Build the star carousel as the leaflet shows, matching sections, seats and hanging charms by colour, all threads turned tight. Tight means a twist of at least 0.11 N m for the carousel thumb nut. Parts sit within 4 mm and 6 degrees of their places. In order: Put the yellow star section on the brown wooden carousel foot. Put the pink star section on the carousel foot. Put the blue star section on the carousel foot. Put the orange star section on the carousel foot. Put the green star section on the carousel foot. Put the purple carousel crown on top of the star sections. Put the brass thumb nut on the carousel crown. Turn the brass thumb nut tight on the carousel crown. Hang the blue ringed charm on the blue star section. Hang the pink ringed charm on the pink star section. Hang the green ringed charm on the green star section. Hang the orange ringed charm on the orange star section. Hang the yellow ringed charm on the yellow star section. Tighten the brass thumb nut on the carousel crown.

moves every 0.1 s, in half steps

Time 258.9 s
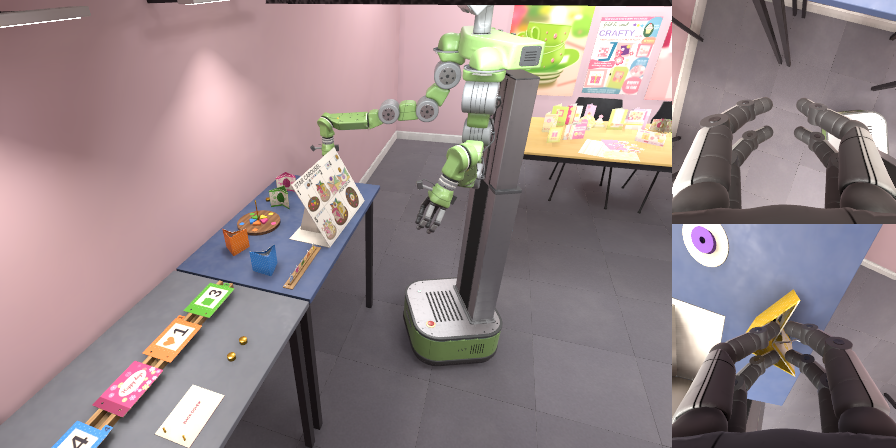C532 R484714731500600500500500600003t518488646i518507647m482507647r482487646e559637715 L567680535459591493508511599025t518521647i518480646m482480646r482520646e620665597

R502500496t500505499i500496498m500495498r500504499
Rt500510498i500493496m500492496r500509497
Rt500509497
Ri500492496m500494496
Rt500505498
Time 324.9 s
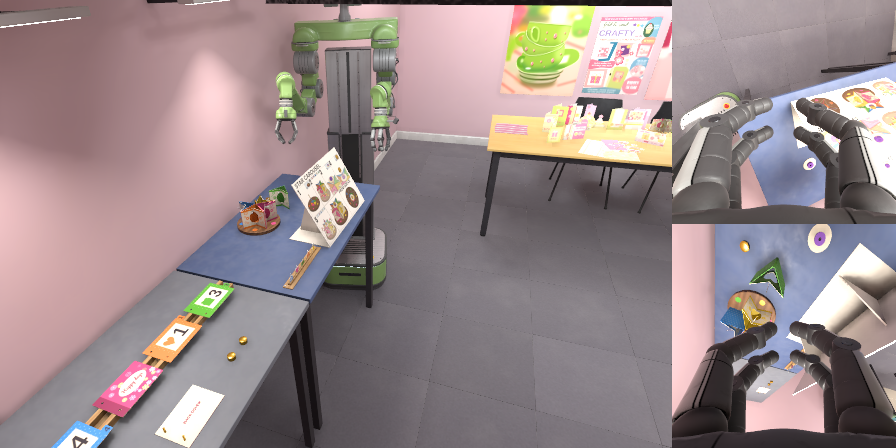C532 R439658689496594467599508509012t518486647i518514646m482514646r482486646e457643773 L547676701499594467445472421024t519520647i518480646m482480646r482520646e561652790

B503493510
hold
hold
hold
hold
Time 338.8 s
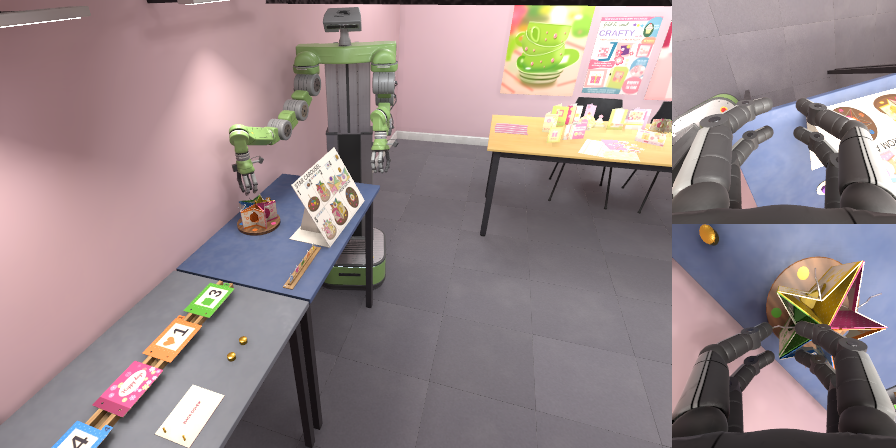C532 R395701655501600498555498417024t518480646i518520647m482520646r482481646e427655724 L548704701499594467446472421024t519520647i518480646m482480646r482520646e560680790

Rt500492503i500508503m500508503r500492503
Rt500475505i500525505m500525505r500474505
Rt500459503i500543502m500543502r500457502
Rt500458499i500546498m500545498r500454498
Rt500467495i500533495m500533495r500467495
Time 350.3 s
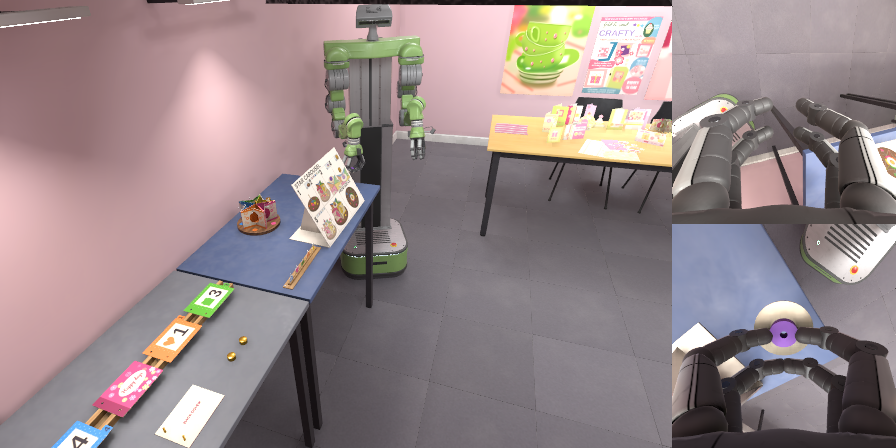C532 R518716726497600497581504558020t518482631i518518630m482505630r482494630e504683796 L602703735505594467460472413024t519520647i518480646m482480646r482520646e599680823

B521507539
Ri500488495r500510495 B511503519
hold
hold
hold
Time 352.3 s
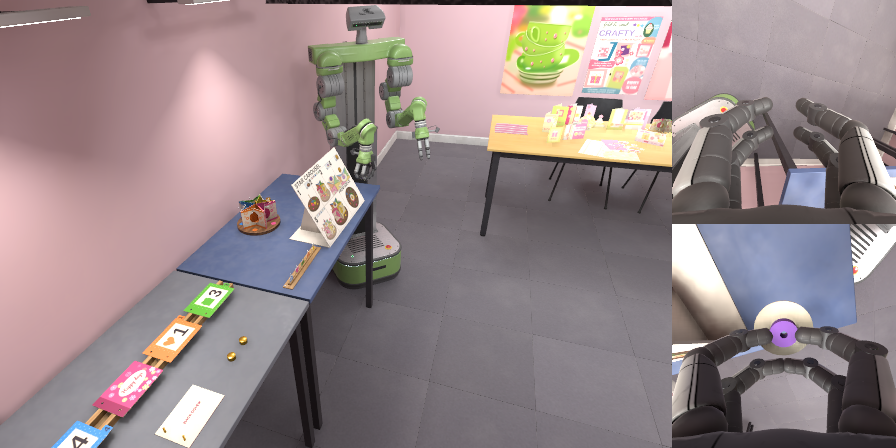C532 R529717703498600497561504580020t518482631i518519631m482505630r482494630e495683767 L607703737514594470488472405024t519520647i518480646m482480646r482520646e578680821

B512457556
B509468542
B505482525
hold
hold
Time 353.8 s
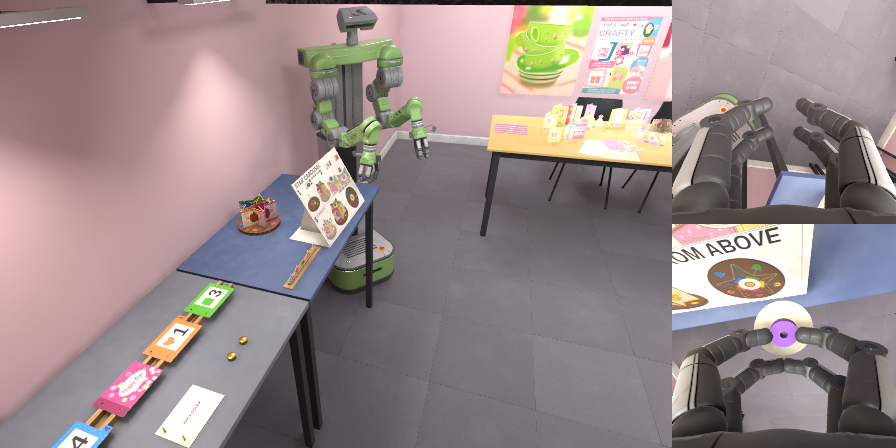C532 R530704671495600493551509586020t518482631i518519631m482505630r482494630e498672737 L606704739518594472500472404024t519520647i518480646m482480646r482520646e565680819

R470436403492502503500
R464434405492502503500
R457432410493502501500
R451432414493502501500
R441430420492504498500
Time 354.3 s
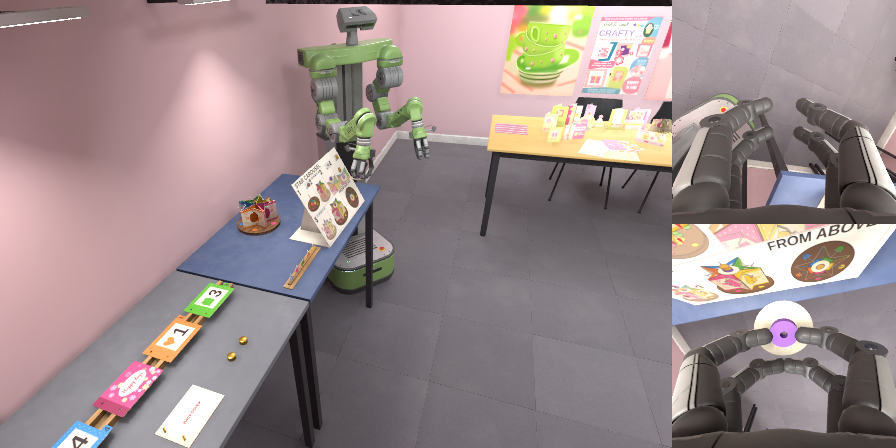C532 R521687647494599488552514584020t518482631i518519631m482505630r482494630e500659719 L605704739518594472500472404024t519520647i518480646m482480646r482520646e565680819

R433432427
R425434434495504497500
R417436442495504497500
R407440452495506496500
R399446461497506496500
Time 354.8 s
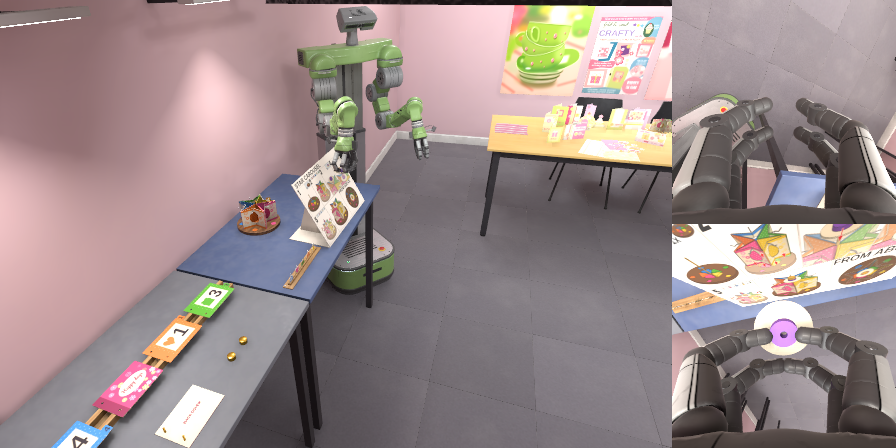C532 R501671630496599485556515582020t518482631i518519631m482505630r482494630e492646706 L605704739518594472500472404024t519520647i518480646m482480646r482520646e565680819

R392454471497506496500
R387464480500508496500
R385476490501510494500
R382486496503510495500
R383498503503510495500
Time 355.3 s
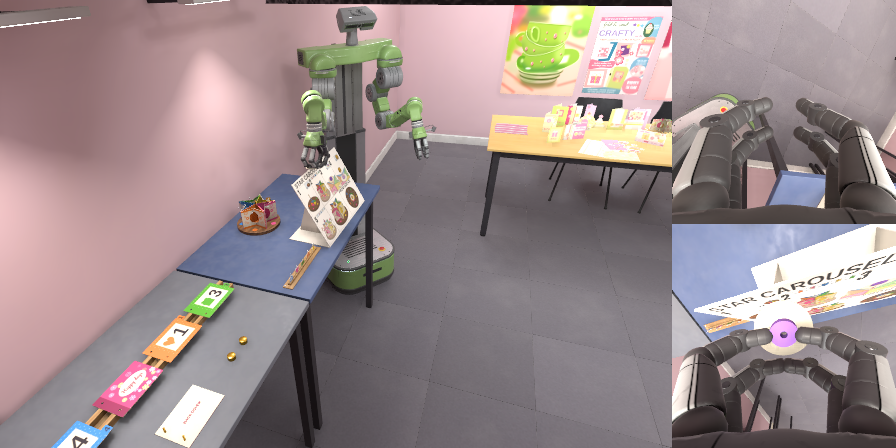C532 R472664624500599486562511577020t518482631i518519631m482505630r482494630e477638701 L605704739518594472500472404024t519520647i518480646m482480646r482520646e565680819

R382508509504510495500
R385522513504512495500
R387534516505512498500
R394546517505514498500
R398554517505514498500
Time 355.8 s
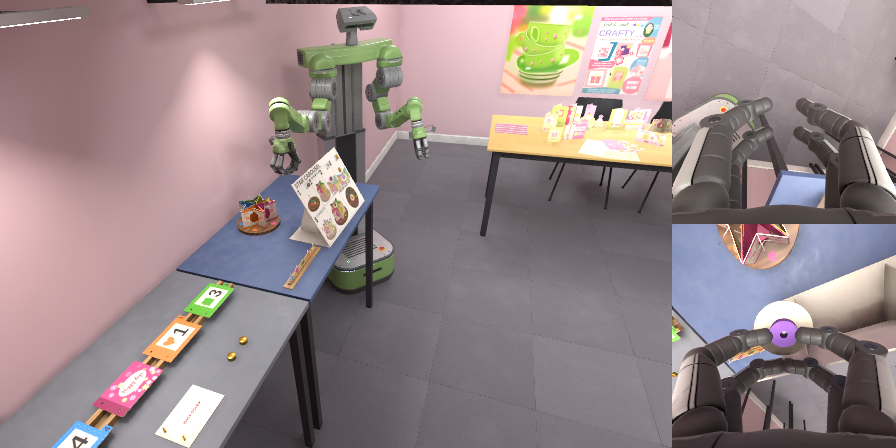C532 R442671627503600491570505571020t518482631i518519631m482505630r482494630e462640700 L605704739518594472500472404024t519520647i518480646m482480646r482520646e565680819

R405564516507514499500
R410574516506514501500
R420578512505514503500
R430578510505514503500
R443570508505512503500
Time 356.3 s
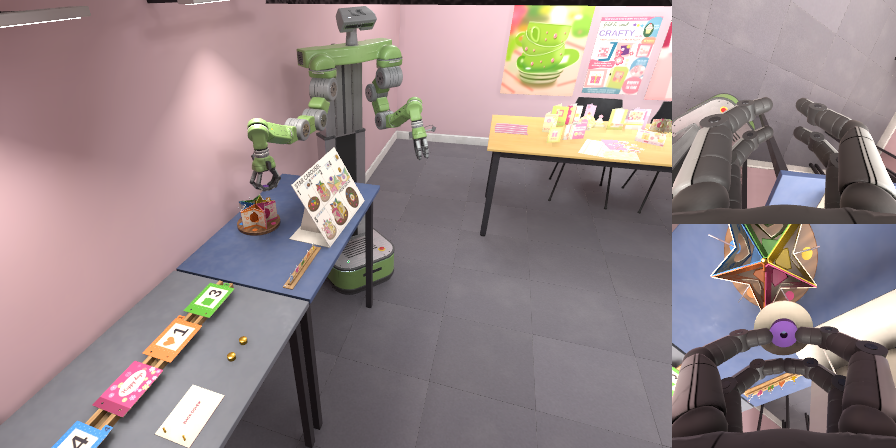C532 R420690630502600497579500562020t518482631i518519631m482505630r482494630e451648699 L605704739518594472500472404024t519520647i518480646m482480646r482520646e565680819

R454560507505510503500
R464552505503508504500
R471544504501508503500
R483526503
hold
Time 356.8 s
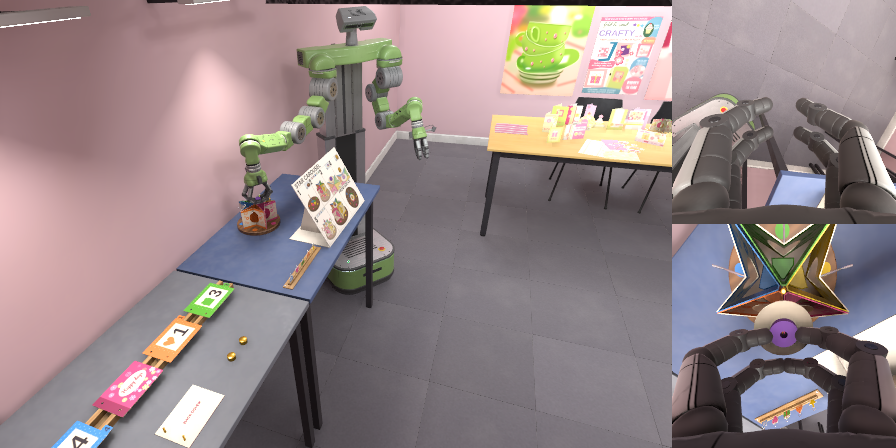C532 R411703630501600500583499556020t518482631i518519631m482505630r482494630e446651698 L605704739518594472500472404024t519520647i518480646m482480646r482520646e565680819

R501498503499500502500
hold
R500498504
R495498515500500500500
R487500527503500499500
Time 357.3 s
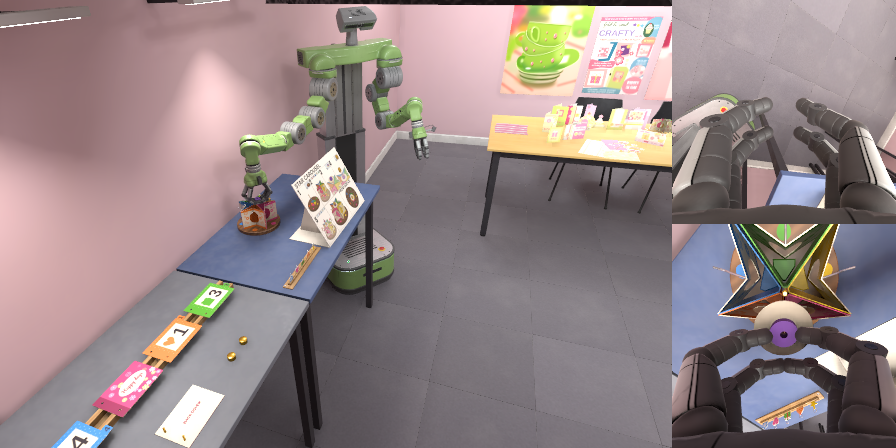C532 R410703631500600500583500556020t518482631i518519631m482505630r482494630e446651699 L605704739518594472500472404024t519520647i518480646m482480646r482520646e565680819

R481502535
R481504535
R489506528
R494506517
R498502508503500499500
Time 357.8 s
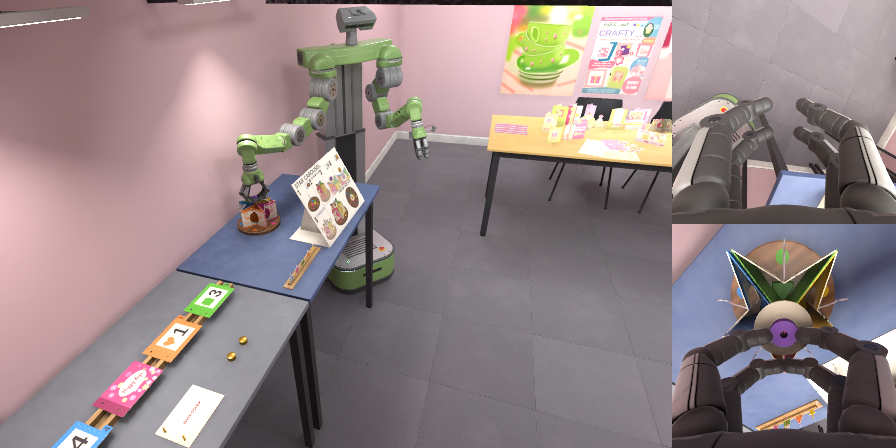C532 R406705638501600501583499556020t518482631i518519631m482505630r482494630e445655703 L605704739518594472500472404024t519520647i518480646m482480646r482520646e565680819

R500500504
hold
hold
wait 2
R503496504
R505496504i499487494
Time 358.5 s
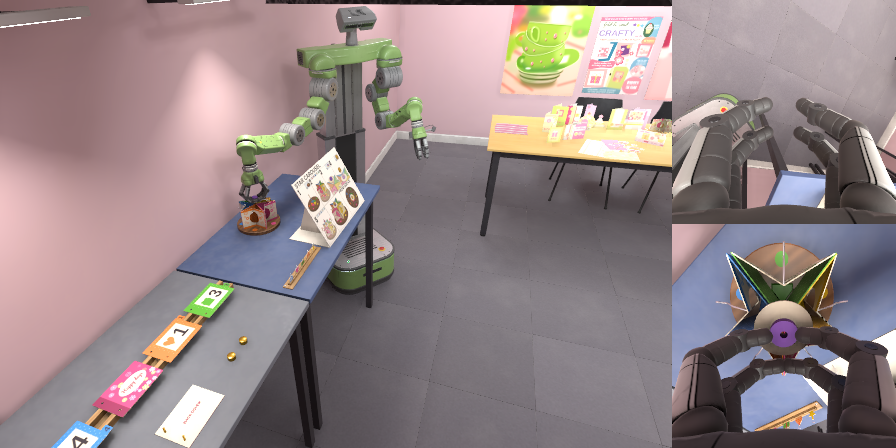C532 R406705638501600503583498556020t518482631i518519631m482505630r482494630e444654702 L605704739518594472500472404024t519520647i518480646m482480646r482520646e565680819

hold
hold
hold
R498498504
R498500504
R498502504i499488494
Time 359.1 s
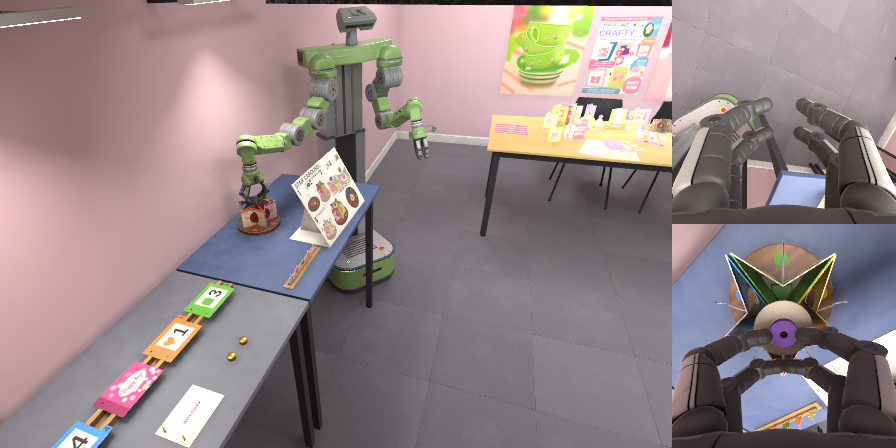C532 R406706638501600503583497556020t518482631i518518631m482505630r482494630e444654702 L605704739518594472500472404024t519520647i518480646m482480646r482520646e565680819

R499504502
R501504503
R501506503
R501506503
R501506503
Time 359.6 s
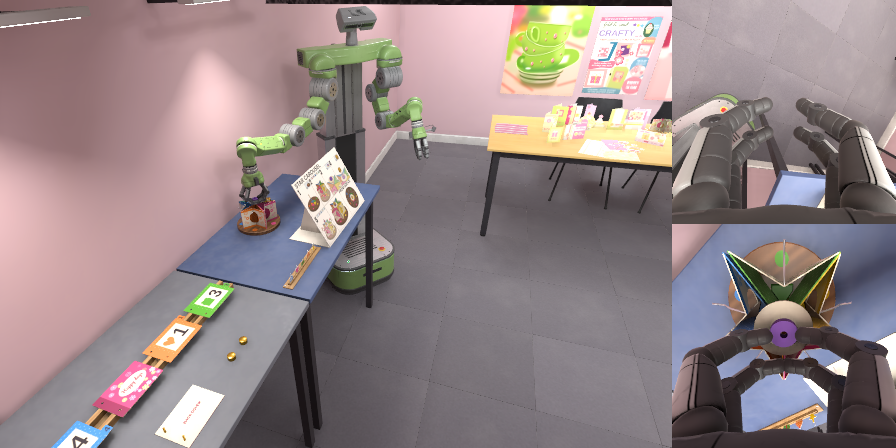C532 R406707638501600503583497556020t518482631i518519631m482505630r482494630e444655702 L605704739518594472500472404024t519520647i518480646m482480646r482520646e565680819

hold
hold
hold
hold
R501502503
R501506503
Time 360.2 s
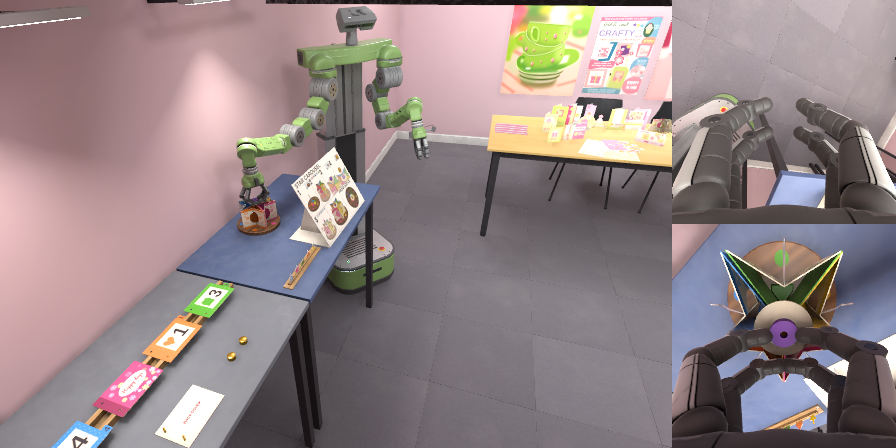C532 R406709638501600503583497556020t518482631i518519631m482505630r482494630e445656702 L605704739518594472500472404024t519520647i518480646m482480646r482520646e565680819

R501508503
R501506503
R500506504
R500506504
Ri499488494
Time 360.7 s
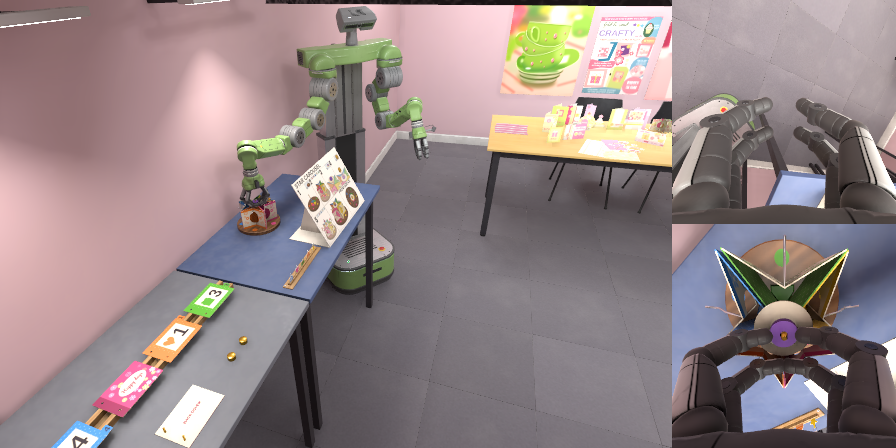C532 R406711638501600503583497556020t518482631i518519631m482505630r482494630e445657703 L605704739518594472500472404024t519520647i518480646m482480646r482520646e565680819

R501500503i499488494
Ri499488494
Ri499488494
Rt500506497i499491496m500492496r500508496
Rt500502499i500497499m500497499r500503499
Rt500499500i500501500m500501500r500499500
Rt500499500i500501500
R503498504t500498500i500501500m500502500r500498500
Rt500497500i500502500m500502500r500498500
Rt500494500i500505500m500507500r500493500
R501498503t500489501i500511500m500518500r500483500
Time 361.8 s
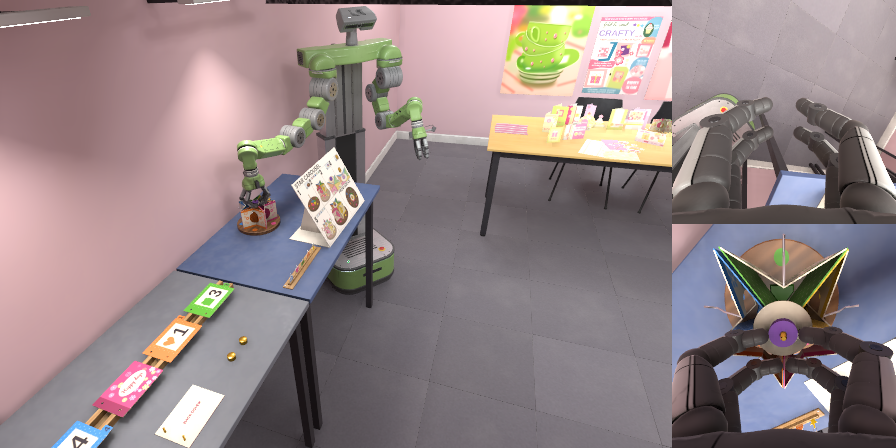C532 R406711638501600503583498556030t518477631i518523631m482510631r482489630e445657703 L605704739518594472500472404024t519520647i518480646m482480646r482520646e565680819

Rt500488501i500508499r500484500
Rt501490502i500504500m500513500r500488500
Ri500499500
Rt501497500i500497500
R501498503r500499500
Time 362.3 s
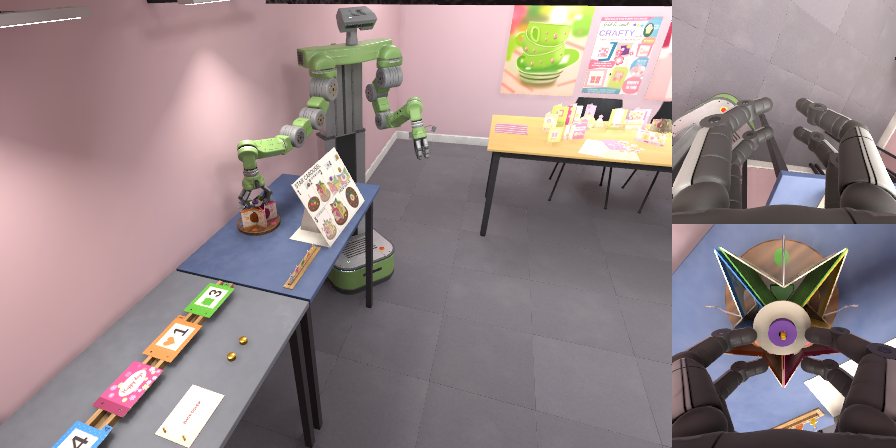C532 R406711638501600502583498556045t519466631i518528631m482526631r482475631e445657703 L605704739518594472500472404024t519520647i518480646m482480646r482520646e565680819

R501494503t500501500
R501488503t499506500
R501478503t499507500
R500468504t500506499
R501452503
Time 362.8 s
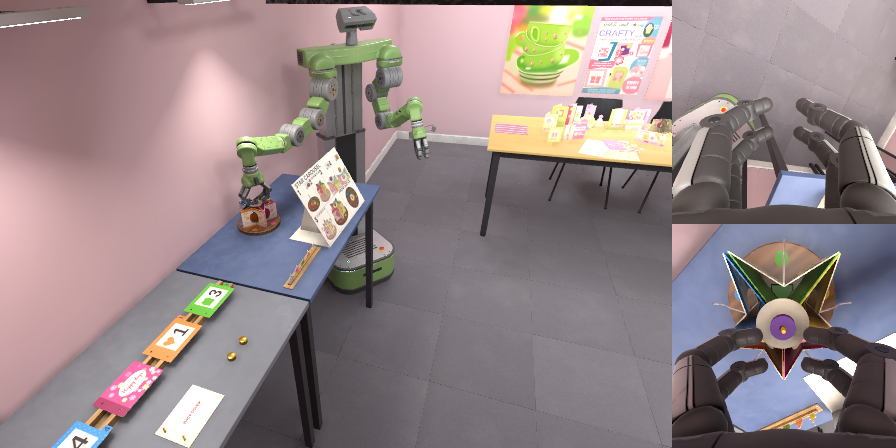C532 R406706638501600502583498556038t518473631i518527631m482526631r482474631e445655702 L605704739518594472500472404024t519520647i518480646m482480646r482520646e565680819

R501444503
R501458503
hold
R501498503500500500500
hold
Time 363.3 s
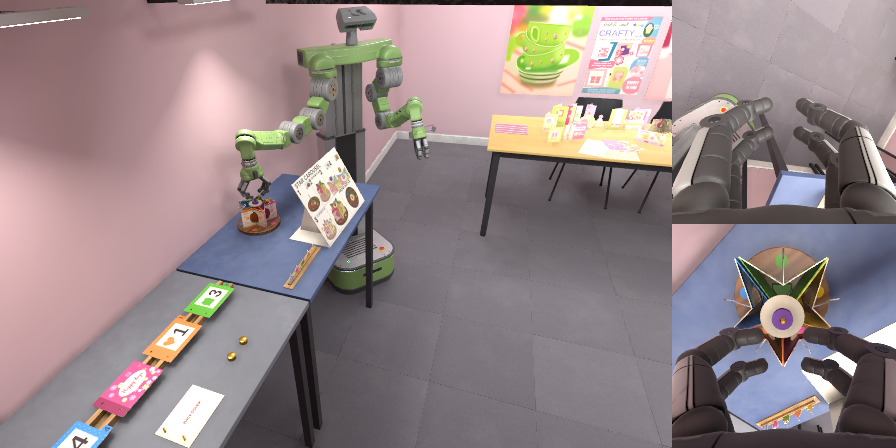C532 R406700638501600502583498556037t519474630i518527631m482526631r482474631e444652702 L605704739518594472500472404024t519520647i518480646m482480646r482520646e565680819

R501498507497500501500t500501500i500498500m500499500r500501500
R506504534489496508500i500496499m500496499r500503499
R511510563480490517500i500499500m500499500r500501500
R517514584477488520500
R517516597476482522500
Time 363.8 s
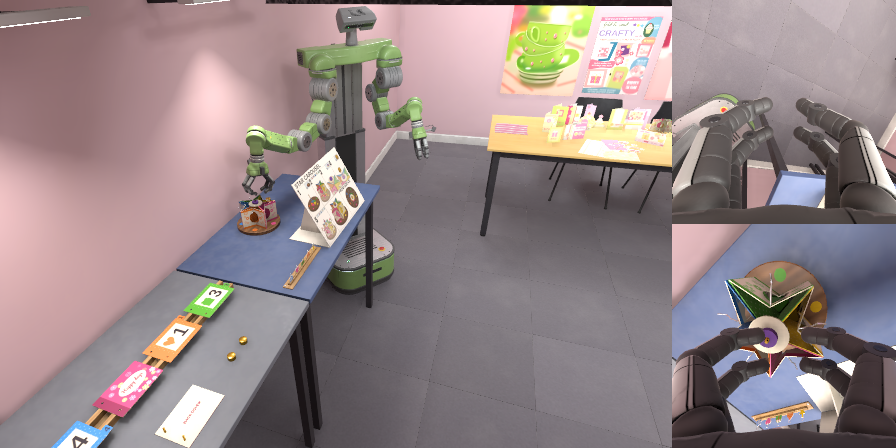C532 R408702650490599488578515560034t519475630i518525631m482524631r482476630e451667715 L605704739518594472500472404024t519520647i518480646m482480646r482520646e565680819

R518524609474476525500
R517536615482468523500e562596624 Le501498498
R514542616493464519500
R512552613507462508500
R507560608521464497500
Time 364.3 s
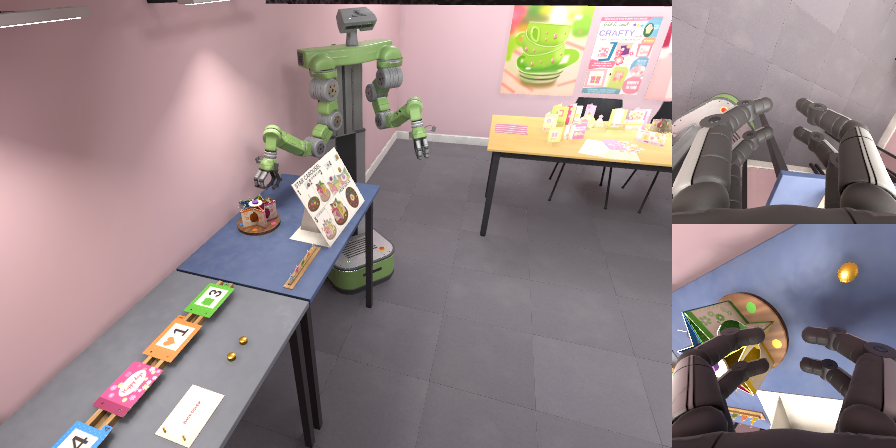C532 R411712678482595475554531578035t519475630i518525631m482525631r482476630e465687744 L605704739518594472500472404024t519520647i518480646m482480646r482520646e565679819

R503562595531470486500
R501558580534478481500
R501550565529486481500
R502542555526492484500
R501526538517496488500
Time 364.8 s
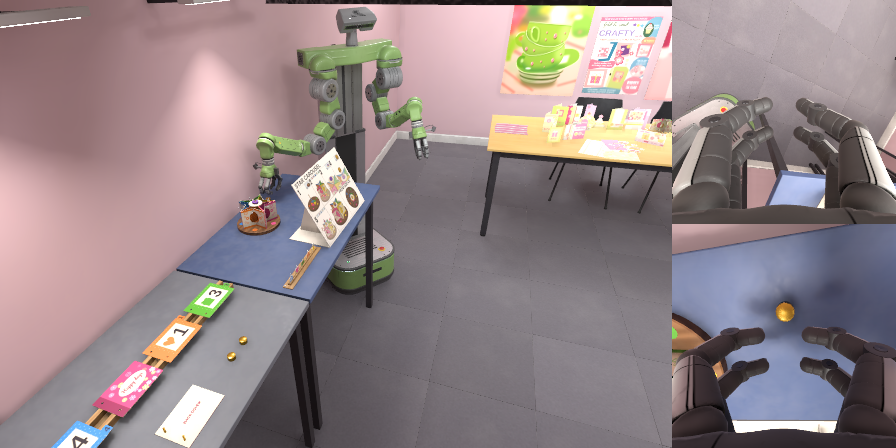C532 R412726696499600498544502590035t519475630i518525631m482525631r482476630e466685749 L605704739518594472500472404024t519520647i518480646m482480646r482520646e565679819

hold
hold
hold
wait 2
R500500500
hold
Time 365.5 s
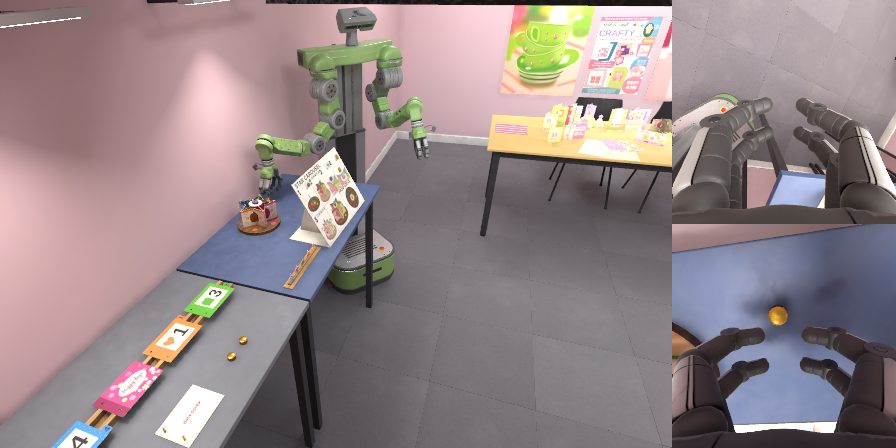C532 R412726697500600500544500590035t519475630i518525631m482525631r482476630e465684749 L605704739518594472500472404024t519520647i518480646m482480646r482520646e565679819

R500500500
hold
hold
R496516500
R492532498
R492536498
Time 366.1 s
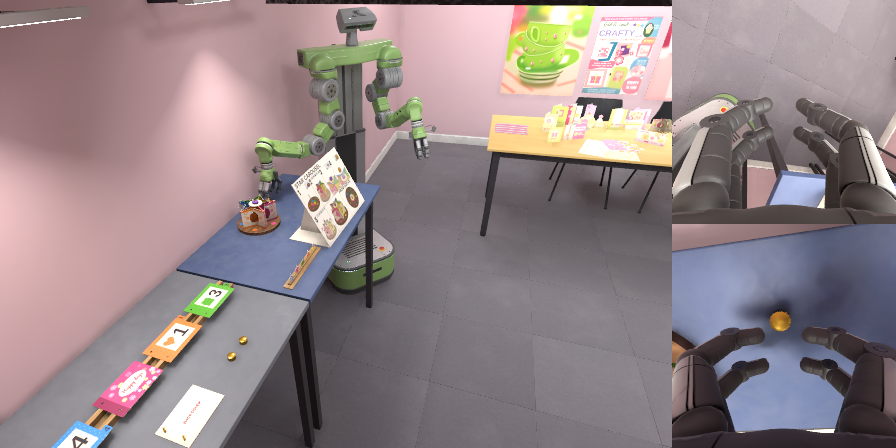C532 R411731697500600500544500590035t519475630i518525631m482525631r482476630e465686749 L605704739518594472500472404024t519520647i518480646m482480646r482520646e565679819

R492532498500500500500
R496528500
R499522502
R502518501
R502514501
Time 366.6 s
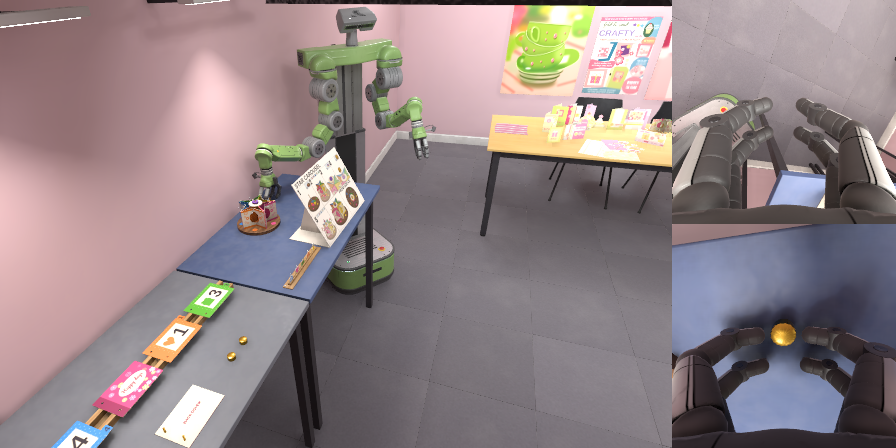C532 R410737696500600500544500590035t519475630i518525631m482525631r482476630e465689748 L605704739518594472500472404024t519520647i518480646m482480646r482520646e565679819

R502508501
hold
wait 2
Rt500504500i500495500m500495500r500505500
hold
Rt500504500i500495500m500495500r500505500
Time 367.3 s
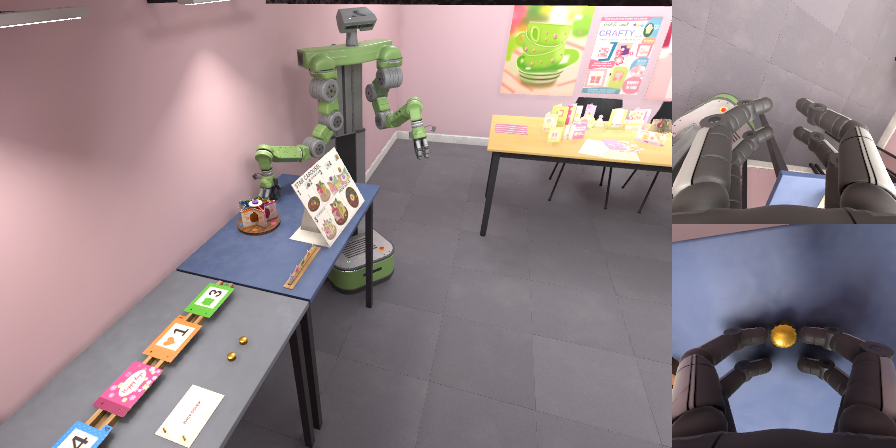C532 R410738696500600500544500590028t519478630i518521631m482521631r482479630e465689749 L605704739518594472500472404024t519520647i518480646m482480646r482520646e565679819

Rt500503500i500495500m500495500r500505500
Ri500495500m500495500r500505500
Rt500503500i500495500m500495500r500505500
Rt500501500i500500499m500495500r500505500
Rt500499500i500501500m500495500r500505500
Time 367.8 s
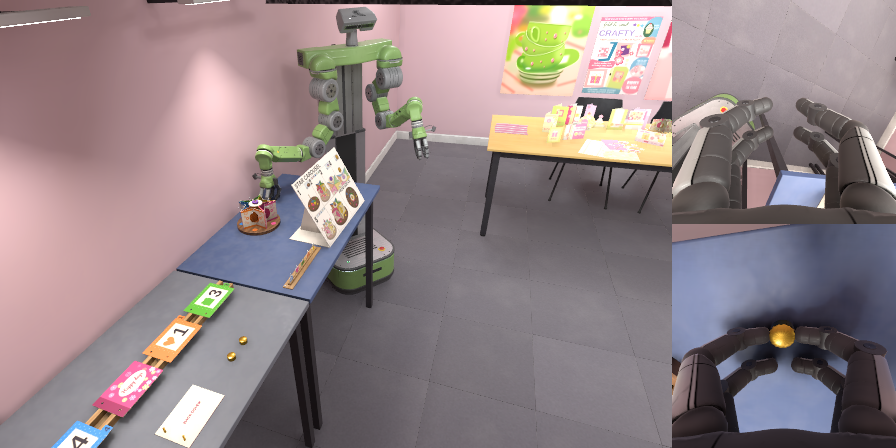C532 R410738696500600500544500590022t519480631i518518631m482514631r482486631e465689749 L605704739518594472500472404024t519520647i518480646m482480646r482520646e565679819

Rm500495500r500505500
Rm500495500r500505500
Rm500495500r500505500
Rm500495500r500505500
Rm500495500r500505500
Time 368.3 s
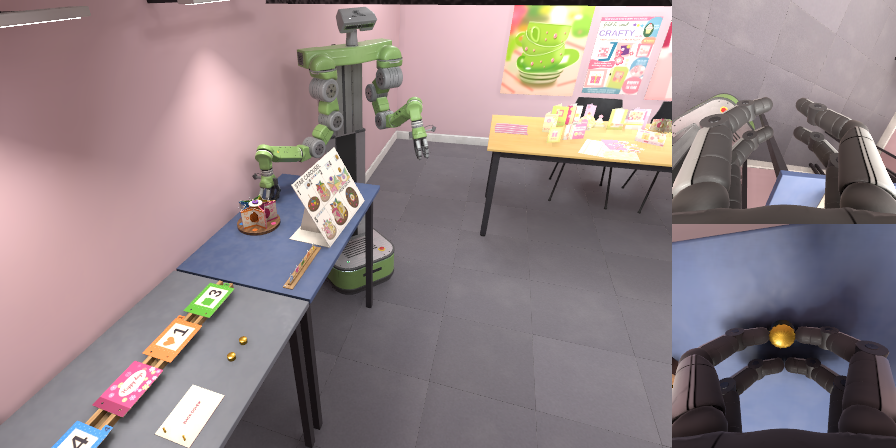C532 R410738696500600500544500590024t519479631i518519631m482508631r482493631e465689749 L605704739518594472500472404024t519520647i518480646m482480646r482520646e565679819

Rt500505499i500496498m500497498r500503498
Rt500509497i500490496m500493495r500507495
Rt500504500i500498500m500497500r500503500
Rt500504499i500495498m500495498r500505498
Rt500506497i500490495m500491495r500509495
Rt500509495i500486492m500487491r500513491
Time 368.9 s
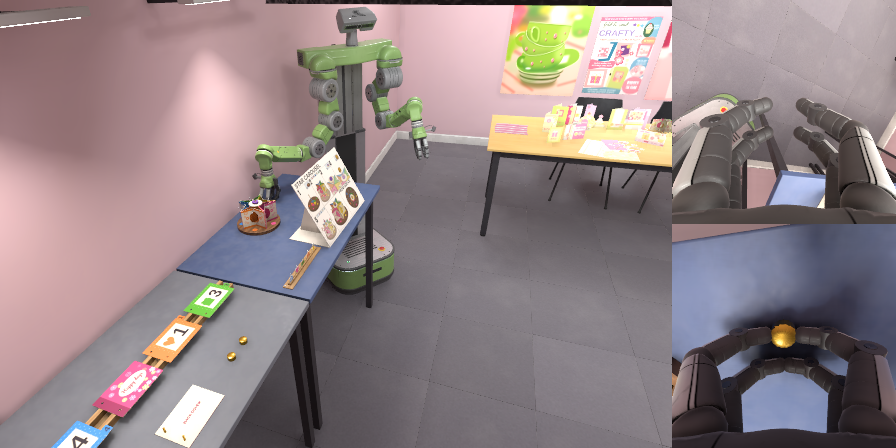C532 R410738696500600500544500590019t519482631i518518630m482506631r482494630e465689749 L605704739518594472500472404024t519520647i518480646m482480646r482520646e565679819

Ri500487493
Rt499510496i500486494m500486492r500513492
hold
hold
hold
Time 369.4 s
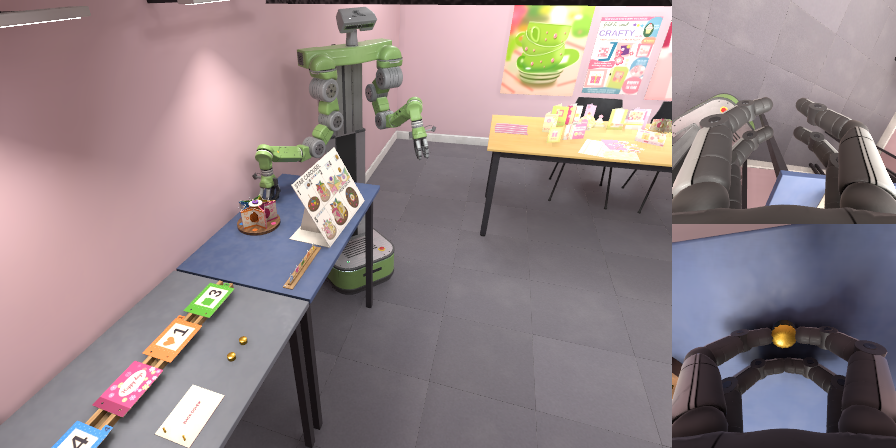C532 R410738696500600500544500590019t518483631i518518631m482505630r482495630e465689749 L605704739518594472500472404024t519520647i518480646m482480646r482520646e565679819

hold
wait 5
R501476498500496500500
R500450491500486500500
R500428473500464500500
R502422459500442500500
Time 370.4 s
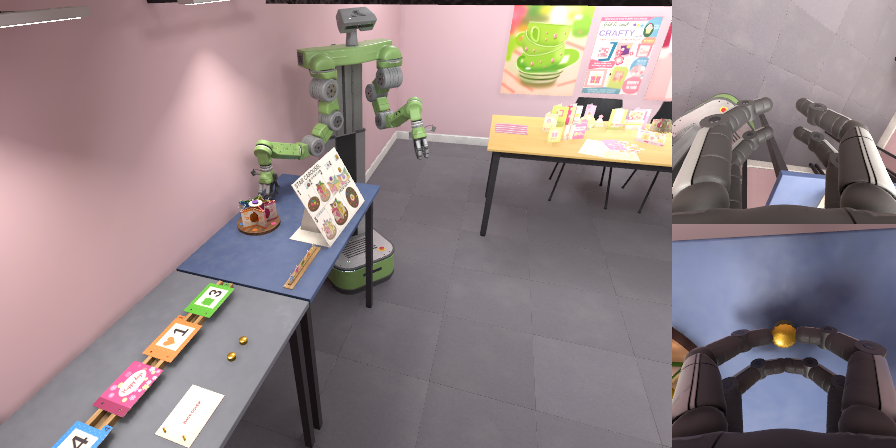C532 R410730694500600500533500594019t518483631i518518631m482505631r482495630e463685746 L605704739518594472500472404024t519520647i518480646m482480646r482520646e565679819

R503418444500428500500
R502422436500424500500
R499426430500424500500
R498432428500424500500i499485492
R498440423500424500500
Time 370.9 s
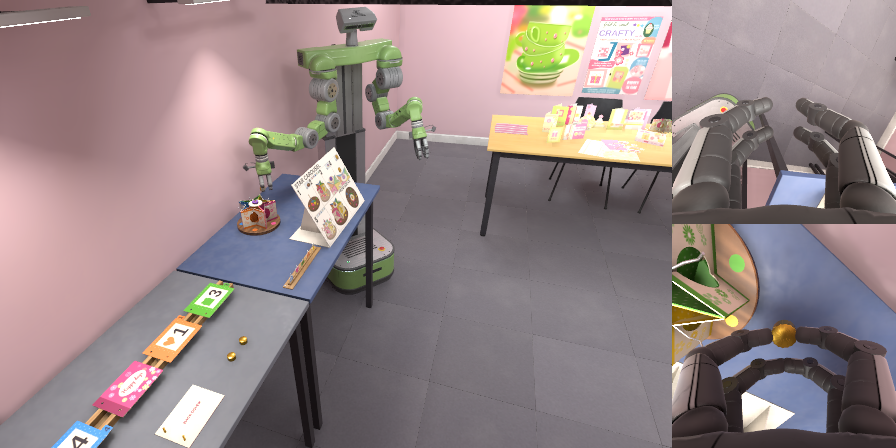C532 R410711677500600501468499595019t518483631i518518631m482505631r482495630e457669734 L605704739518594472500472404024t519520647i518480646m482480646r482520646e565679819

R495452420498424499500
R495466415498424499500
R492476416498426499500t501509495i499485493
R493488423497434501500i499485493
R494498439497448501500i499485492
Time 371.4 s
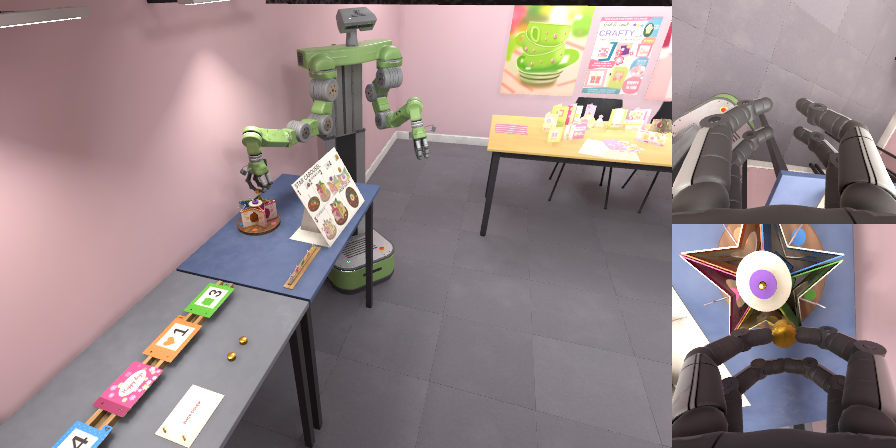C532 R408703655500600501417500556019t519483631i518518631m482505631r482495630e450656717 L605704739518594472500472404024t519520647i518480646m482480646r482520646e565679819

R497502465497470501500i499486493
Ri499486493
R501498503497498501500i499486493
R500498504497500501500i499485492
R499498502i499485492
